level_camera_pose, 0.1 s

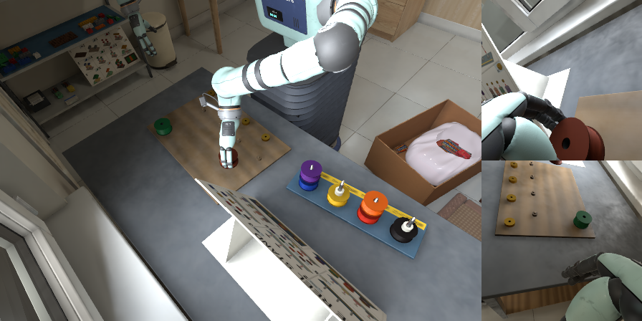R -363 599 1020, 30 89 33, 2 34 -94, 81, tips 13 -10 103, 18 89 104, 3 90 105. L -83 679 531, -1 100 0, 2 0 100, 49, tips 12 -9 105, 20 -70 105, 5 -70 105. Base. Camera 1500, -6 80 60, 100 7 0
R409650505530589533502534406081t500500500i500500500m500500500 L479670383499600500502500600049t500500500i500500500m500500500 B500500500

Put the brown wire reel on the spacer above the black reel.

L488667373500600500501500600034t501487499i499508499m500507499
